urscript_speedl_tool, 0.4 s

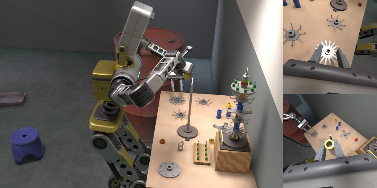R 239 797 1535, 44 68 58, 79 0 -61, 24. L 243 1131 1938, 10 68 -72, -99 0 -13, 44. Base. Camera 1205, 0 52 86, 100 -1 0

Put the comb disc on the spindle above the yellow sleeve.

speedl(in_tool([0.069, 0.004, 0.086, 0.01, 0.00, 0.01]), a=5) # right
rq_move(254) # right
speedl(in_tool([-0.035, 0.000, 0.076, 0.00, 0.00, 0.00]), a=5) # left
rq_move(153) # left
set_base([0.000, 0.000, 0.000])
